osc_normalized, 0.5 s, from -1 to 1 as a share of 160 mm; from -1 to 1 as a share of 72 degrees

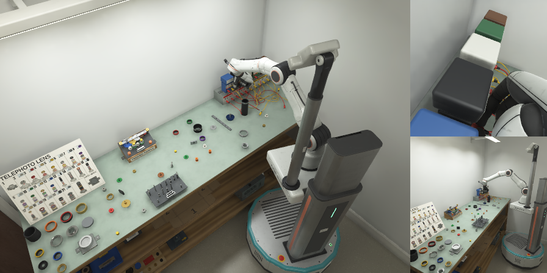R 796 153 927, 21 22 -95, 32 -94 -14, 0, tips 23 55 154, 26 80 156, 9 64 89, -14 61 80, -31 59 73. Base. Camera -741 688 2110, 69 -11 -72, -23 -97 -7

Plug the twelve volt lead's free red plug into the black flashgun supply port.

[-0.003, 0.000, 0.002, 0.000, 0.000, 0.000, 1.00, 0.000, 0.000, 0.000, 0.000, 0.000, 0.000, 0.000, 0.000, 0.000, 0.000, 0.000, 0.000, 0.000, 0.000, 0.000, 0.000, 0.000, 0.000]
